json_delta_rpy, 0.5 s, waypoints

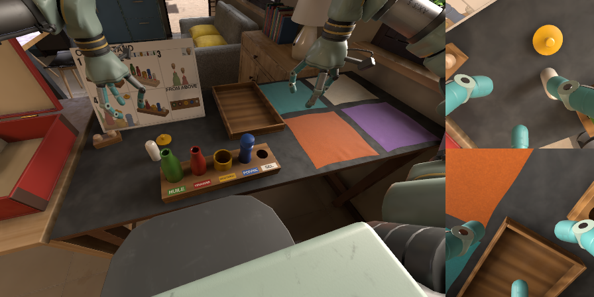R 450 -393 199, 0 0 -100, 0 100 0, 74, tips 0 -45 146, 39 22 147, -39 23 146. L 574 141 178, 0 0 -100, 0 -100 0, 58, tips 0 37 147, 32 -18 146, -32 -18 147. Base. Head -16 50. Camera 100 -23 475, 61 -18 -77, -28 -96 0

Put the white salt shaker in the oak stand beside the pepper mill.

{"right": {"position": {"x": 0.1, "y": -0.1, "z": -0.2}, "thumb": {"thumb_x": 0.0, "thumb_y": 0.4, "thumb_z": 0.0}, "index": {"index_x": -0.3, "index_y": -0.3, "index_z": 0.0}, "middle": {"middle_x": 0.3, "middle_y": -0.2, "middle_z": 0.2}}, "left": {"position": {"x": 45.3, "y": 97.7, "z": -23.9}, "rotation": {"roll": 0.2, "pitch": -0.1, "yaw": 0.0}, "thumb": {"thumb_x": 0.0, "thumb_y": 0.1, "thumb_z": 0.0}, "index": {"index_x": 0.8, "index_y": -0.5, "index_z": -0.1}, "middle": {"middle_x": -0.1, "middle_y": 0.0, "middle_z": -0.1}}, "base": {"forward": -0.1, "left": -0.2, "turn_left": 0.0}}
